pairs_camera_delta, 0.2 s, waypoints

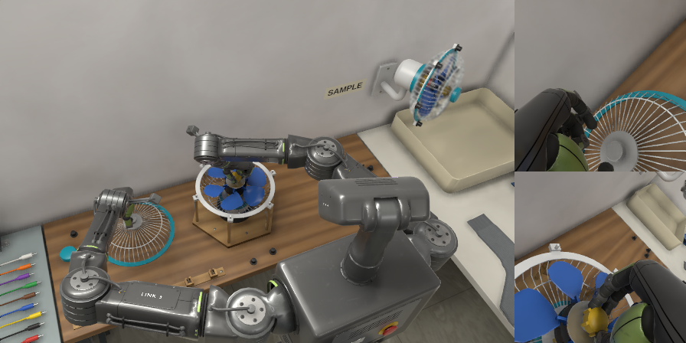R -64 12 1367, -5 64 77, 79 -45 42, 14, tips 4 32 122, 24 61 124, 6 63 124, -10 43 56, -22 41 50. L -374 127 1357, -6 65 75, 20 75 -63, 25, tips 16 -19 107, 16 -75 108, 6 -43 74, -10 -40 66, -21 -39 59. Base. Camera 1222, 6 -65 -76

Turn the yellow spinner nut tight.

R: position x=-1 y=+0 z=+0 rotation rx=-0.3 ry=-0.2 rz=-0.3 grip=-14 thumb thumb_x=+25 thumb_y=+32 thumb_z=-14 index index_x=-2 index_y=-12 index_z=-5 middle middle_x=-1 middle_y=-17 middle_z=-8 ring ring_x=+0 ring_y=+0 ring_z=+0 little little_x=+0 little_y=+0 little_z=+0 | L: position x=+0 y=+0 z=+0 grip=+1 thumb thumb_x=+0 thumb_y=+0 thumb_z=+0 index index_x=+0 index_y=+0 index_z=+0 middle middle_x=+0 middle_y=+0 middle_z=+0 ring ring_x=+0 ring_y=+0 ring_z=+1 little little_x=+0 little_y=+0 little_z=+1 | base forward=+0 left=+0 turn_left=+0.0
